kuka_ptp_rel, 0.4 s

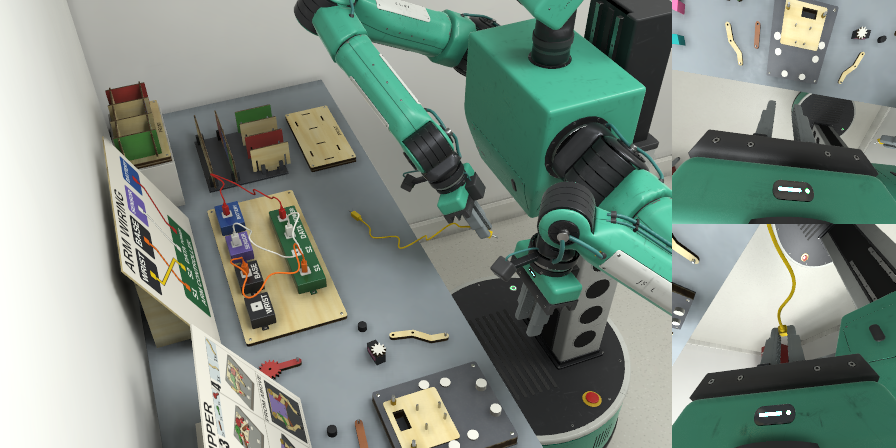R joints 118 0 -105 115 -39 44 -55, 257 168 172, -45 30 -84, -58 -81 2, 11. L joints 131 98 -96 131 106 -113 36, 336 463 260, 14 -1 -99, -1 -100 1, 25. Torso joints 526. Base. Camera 802 1089 1143, -20 -72 -67, -95 32 -6

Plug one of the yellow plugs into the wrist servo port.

R: PTP_REL {A1 1.67, A2 -7.98, A3 -0.44, A4 -7.28, A5 1.06, A6 -1.54, A7 3.78}
R: GRIP(0.0)
L: PTP_REL {A1 0.04, A2 -0.19, A3 0.05, A4 -0.02, A5 0.12, A6 -0.05, A7 0.18}
